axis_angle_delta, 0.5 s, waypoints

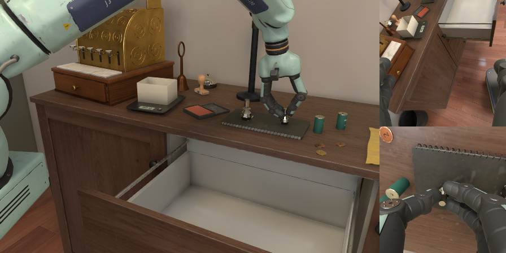R 563 -777 313, 14 -22 -96, 34 92 -16, 4, tips 0 -14 177, 15 9 177, -15 15 178. L 423 76 539, 21 -73 -65, -95 -1 -30, 152, tips 0 92 177, 15 -91 178, -15 -91 178. Camera -372 -611 645, 91 11 -39, 12 -99 0

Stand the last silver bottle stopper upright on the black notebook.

right position: -0.3 0.5 4.3; rotation: -0.21 -0.10 -0.97 0.6; gripper: 2.7; thumb: 0.0 -1.3 0.0; index: 0.0 1.5 0.1; middle: 0.0 1.2 0.0
left position: 0.0 0.0 0.0
